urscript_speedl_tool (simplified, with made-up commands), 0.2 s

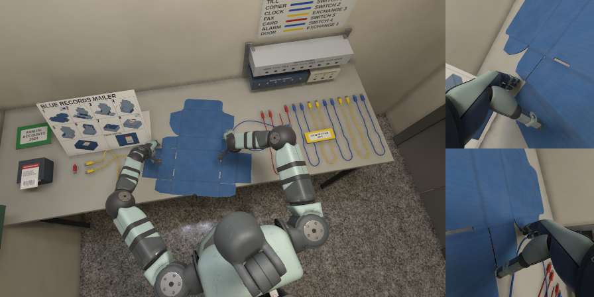R 41 1212 488, 25 97 0, -40 10 91, 81, tips 13 -10 103, 18 89 104, 3 90 105, -11 90 102. L -338 1212 434, -1 99 -10, -13 -10 -99, 81, tips 13 10 103, 18 -89 104, 3 -90 105, -11 -90 102. Base. Camera 2084, 0 94 35, 100 0 0

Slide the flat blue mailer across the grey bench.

right: speedl(in_tool([0.022, 0.003, 0.002, 0.00, 0.00, 0.00]), a=5)
right: rq_move(0)
right: set_thumb([0.000, 0.000, 0.000])
right: set_index([0.000, 0.000, 0.000])
right: set_middle([0.000, 0.000, 0.000])
right: set_ring([0.000, 0.000, 0.000])
left: speedl(in_tool([-0.002, 0.015, 0.011, 0.00, 0.00, 0.00]), a=5)
left: rq_move(0)
left: set_thumb([0.000, 0.000, 0.000])
left: set_index([0.000, 0.000, 0.000])
left: set_middle([0.000, 0.000, 0.000])
left: set_ring([0.000, 0.000, 0.000])
set_base([0.000, 0.000, 0.00])
